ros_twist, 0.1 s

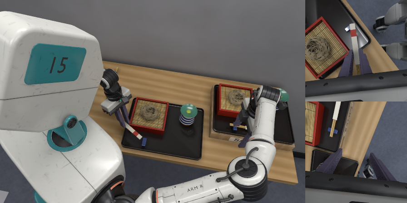R 581 -326 1020, 0 0 -100, -73 -68 0, 86. L 334 90 920, 0 -27 -96, -100 -5 1, 17. Base. Camera -6 -346 1866, 44 37 -82, 68 -73 4

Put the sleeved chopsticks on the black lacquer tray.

right_twist: {linear: {x: 0.000, y: 0.000, z: 0.000}, angular: {x: 0.00, y: 0.00, z: 0.00}}
right_gripper: {position: 0.086}
left_twist: {linear: {x: 0.099, y: -0.260, z: 0.019}, angular: {x: -0.06, y: -0.08, z: 0.79}}
left_gripper: {position: 0.000}
cmd_vel: {linear: {x: 0.000, y: 0.000}, angular: {z: 0.00}}
